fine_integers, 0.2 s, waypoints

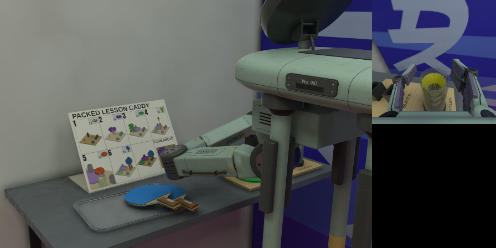R 565 -498 200, 15 -97 -21, -99 -15 -1, 79. Base. Camera -532 885 643, 77 -59 -26, -61 -80 0
56480,-49791,20016,14835,-12878,12095,7894,0,0,0

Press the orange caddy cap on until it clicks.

56251,-48169,20666,14852,-12865,12090,7891,-7,-8,2
